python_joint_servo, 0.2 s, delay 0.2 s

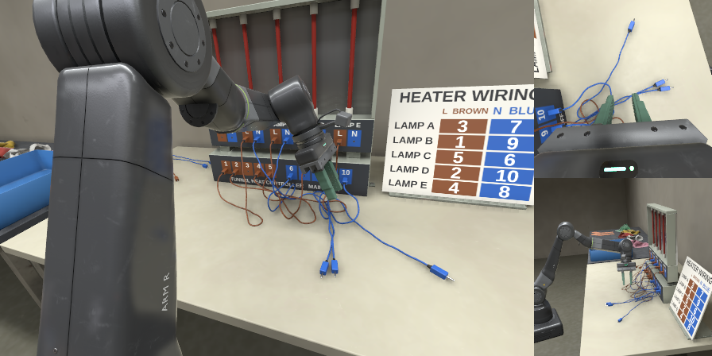R joints 14 39 67 -24 81 108, 561 -277 127, -18 -38 -91, -89 45 0, 32. Torso joints 322. Base. Camera 45 -176 430, 89 8 -45, 5 -99 -9
arm.servo_j([0.240, 0.677, 1.164, -0.427, 1.414, 1.892])
arm.gripper.move(0.032)
torso.move(0.322)
base.move(0.000, 0.000, 0.000)

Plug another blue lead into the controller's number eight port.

arm.servo_j([0.273, 0.692, 1.152, -0.297, 1.620, 2.412])
